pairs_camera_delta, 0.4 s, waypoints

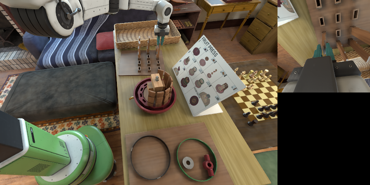R 157 -367 927, 1 57 82, -100 1 1, 18. Base. Camera 705, -1 -57 -82

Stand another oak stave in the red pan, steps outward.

position x=+0 y=+3 z=+3 rotation rx=+0.3 ry=+0.3 rz=+0.7 grip=-18 | base forward=+0 left=+0 turn_left=+0.0
